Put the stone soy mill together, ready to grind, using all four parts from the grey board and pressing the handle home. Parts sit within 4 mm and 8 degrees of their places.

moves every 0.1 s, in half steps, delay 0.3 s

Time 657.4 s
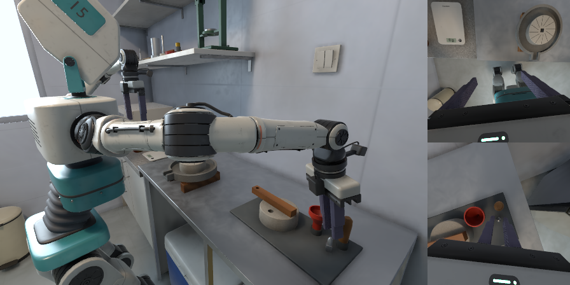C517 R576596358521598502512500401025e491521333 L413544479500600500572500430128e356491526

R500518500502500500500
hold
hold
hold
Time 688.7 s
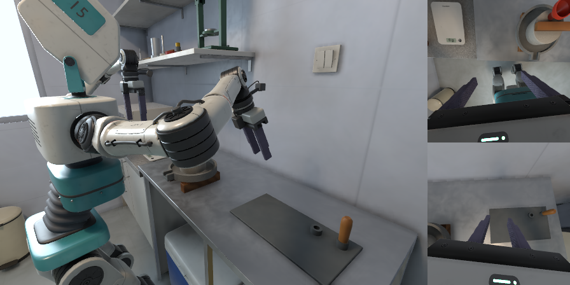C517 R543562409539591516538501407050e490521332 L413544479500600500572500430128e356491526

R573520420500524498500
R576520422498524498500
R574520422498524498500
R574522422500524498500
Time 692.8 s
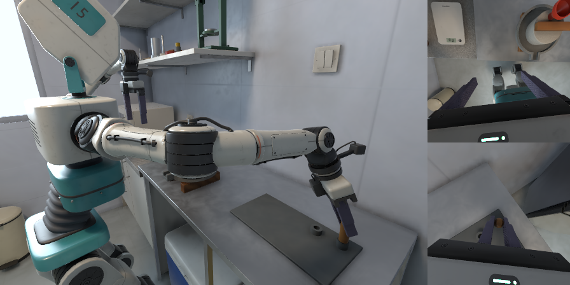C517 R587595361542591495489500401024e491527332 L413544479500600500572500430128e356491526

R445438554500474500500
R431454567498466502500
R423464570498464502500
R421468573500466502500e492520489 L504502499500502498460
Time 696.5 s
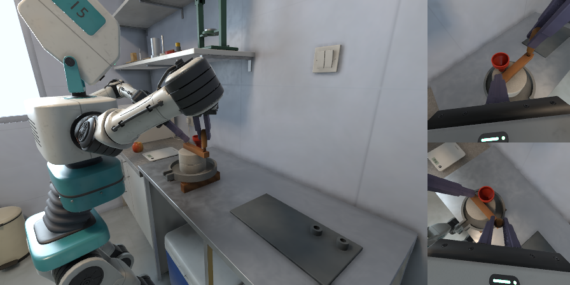C517 R491556448508591541598501479024e492502345 L470566473570571501502500400000e375510529

R500508500
L500504500
hold
L500504500500500500500
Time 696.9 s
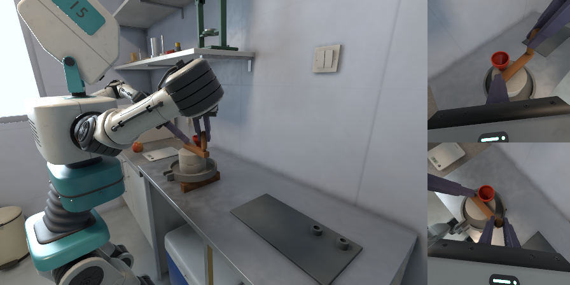C517 R491557448509591541598500479024e492503345 L470567473571571502502500400000e375511529

hold
hold
R500512500 L500508500
R500520500 L500512500
R500524500 L500514500
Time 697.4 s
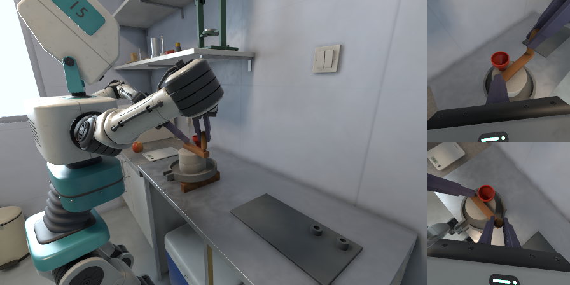C517 R491557448509591541598500479024e492503345 L470567473571570502502500400000e375511529

R500520500
R502524500
R502528500
R502530500
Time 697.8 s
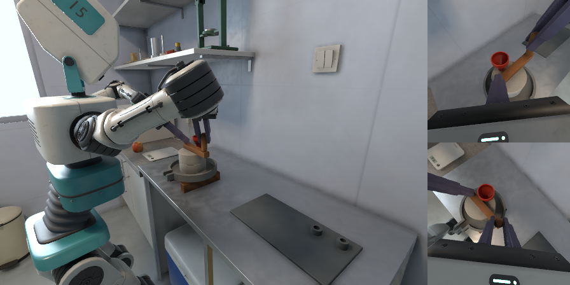C517 R491559448509590542598500479024e493503345 L470567473572570502502500400000e375511530

R500524500
hold
hold
R502514500 L502510502
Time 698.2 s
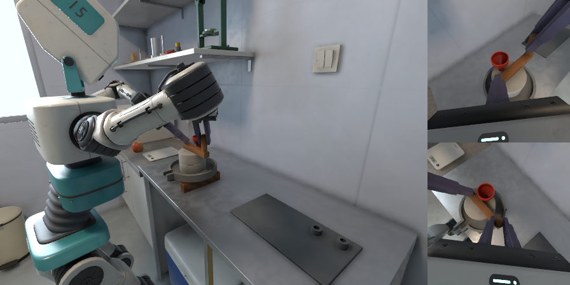C517 R491561448509590543598500479024e493504345 L470567473572570502502500400000e375511530

R500506500496500503526 L500506502
R500504500 L500506502
hold
hold
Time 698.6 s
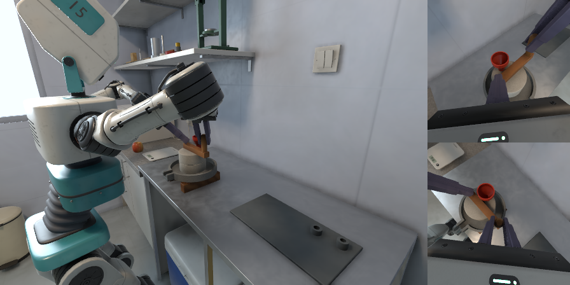C517 R491561448509590542598500479024e493504345 L470567473572570502502500400000e375511530

hold
hold
R502498500 L500504502
R501490494 L494494501
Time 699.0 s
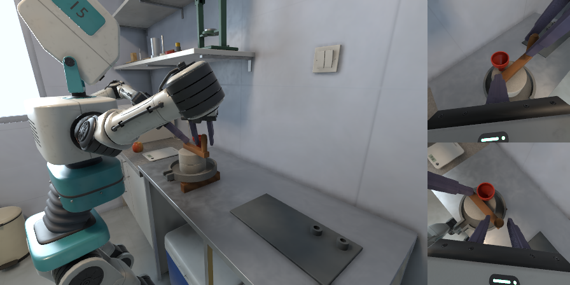C517 R491561448509591541598501478050e493503345 L470567473571570501502500400000e375511530

R498478486 L486482500
R493460471 L471460499
R488448455 L455448500
R488450441 L439450499e446466507
R486460431 L429460498e441470508
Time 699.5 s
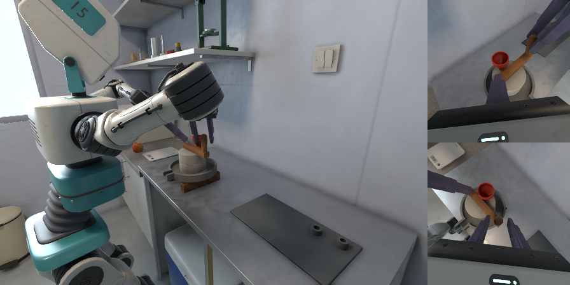C517 R490558445508591541598501478050e492504344 L468564473571571501502500400000e374510530

R486472431 L431470498e443480508
R487482439 L439482499
R490490457 L457490499
R493496473 L474494501
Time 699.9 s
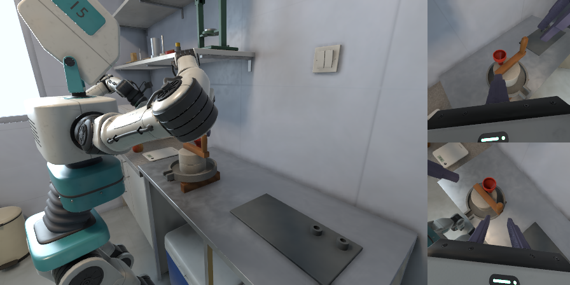C517 R488547432509590542598501478050e489510334 L454554473571570502502500400000e362503531

R498500488 L488500500
hold
R500500500
L500500500
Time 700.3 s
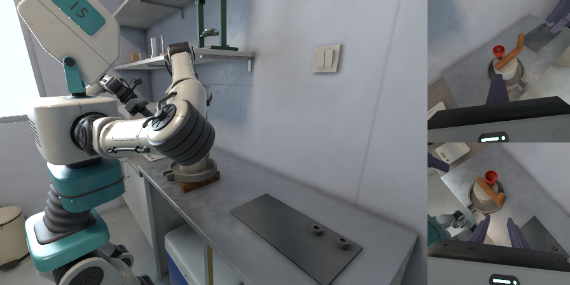C517 R486545423509590542598501478050e488519329 L445552473571571502502500400000e354502532

L500500500500500500540
L500500500500500500540
L500500500500500500540
L500500500500500500540
L500500500500500500540
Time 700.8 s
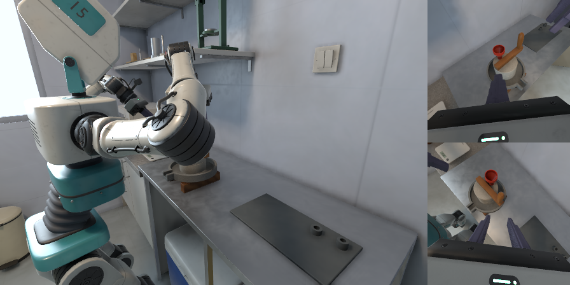C517 R486545423509591541598501478050e488519329 L445552473571571502502500400000e354502532

hold
hold
hold
hold
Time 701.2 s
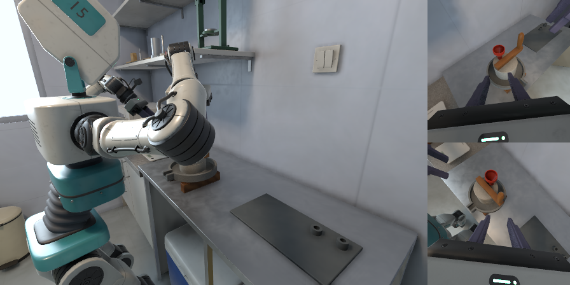C517 R486545423509591541598501478050e488519329 L445552473571571502502500400052e354502532

hold
hold
hold
hold
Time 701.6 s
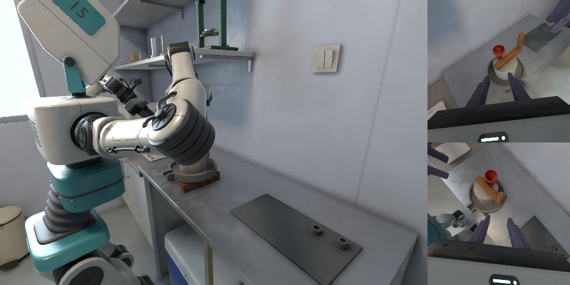C517 R486545423509591541598501478050e488519329 L445552473571571502502500400052e354502532

hold
hold
hold
hold
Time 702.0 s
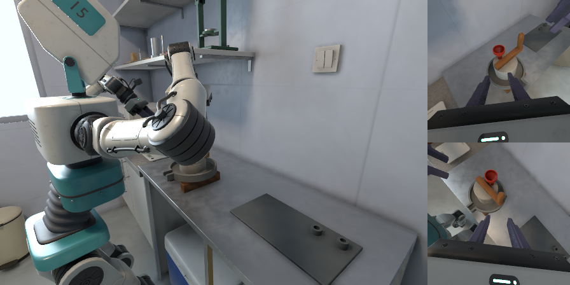C517 R486545423509591541598501478050e488519329 L445552473571571502502500400052e354502532

done
